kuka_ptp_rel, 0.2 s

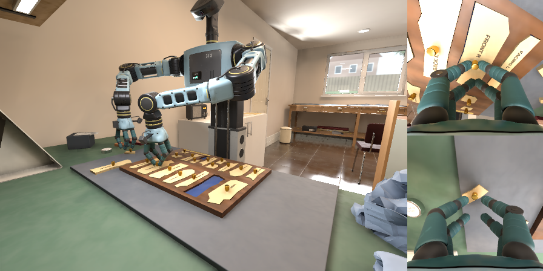R joints 83 53 -114 107 76 -64 -32, 423 -233 58, 0 -1 -100, 1 100 -1, 20, tips 18 -18 131, 19 18 131, -19 18 131, -19 -18 131. L joints 61 18 -85 79 -108 83 -9, 442 35 48, -14 -4 -99, 36 -93 -1, 7, tips 19 12 130, 19 -12 131, -19 -6 128, -19 6 128. Torso joints 766. Base. Camera 866 580 281, -77 -60 -20, -62 79 0

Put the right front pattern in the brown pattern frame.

R: GRIP(20.4)
L: PTP_REL {A1 0.06, A2 0.12, A3 0.02, A4 0.15, A5 0.05, A6 0.07, A7 0.02}
L: GRIP(0.0)
L: SET_thumb({thumb_x 0.0, thumb_y 7.9, thumb_z 3.0})
L: SET_index({index_x 0.0, index_y -11.2, index_z 5.2})
L: SET_middle({middle_x 0.0, middle_y -7.4, middle_z 3.6})
L: SET_ring({ring_x 0.0, ring_y 5.4, ring_z 3.4})
